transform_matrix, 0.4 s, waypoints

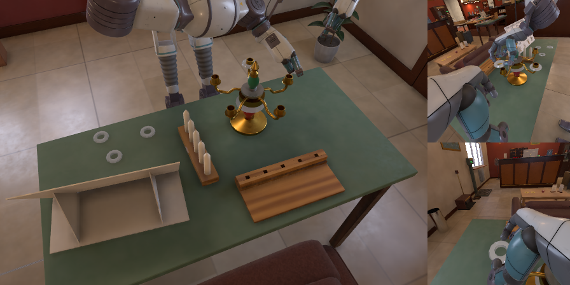R 521 258 233, 7 57 -82, 100 -8 2, 30, tips 24 24 135, 24 92 137, 9 56 79. L 388 447 263, -22 -26 -94, -78 63 0, 40, tips 22 -16 146, 22 -99 147, 8 -54 93. Base. Camera 1267 -291 941, -58 20 -79, 32 95 0
right matrix: 0.055 0.996 0.065 0.521 0.817 -0.083 0.571 0.258 0.574 0.022 -0.819 0.233; gripper: 0.030; thumb: 0.024 0.024 0.135; index: 0.024 0.092 0.137; middle: 0.009 0.056 0.079
left matrix: -0.594 -0.775 -0.215 0.388 -0.729 0.632 -0.264 0.447 0.341 0.000 -0.940 0.263; gripper: 0.040; thumb: 0.022 -0.016 0.146; index: 0.022 -0.099 0.147; middle: 0.008 -0.054 0.093
base: 0.000 0.000 0.000

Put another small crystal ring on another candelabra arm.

right matrix: 0.055 0.996 0.063 0.516 0.816 -0.082 0.572 0.258 0.575 0.020 -0.818 0.211; gripper: 0.015; thumb: 0.025 0.035 0.132; index: 0.025 0.082 0.133; middle: 0.009 0.056 0.078
left matrix: -0.593 -0.775 -0.216 0.388 -0.729 0.631 -0.264 0.447 0.342 0.001 -0.940 0.262; index: 0.022 -0.100 0.148
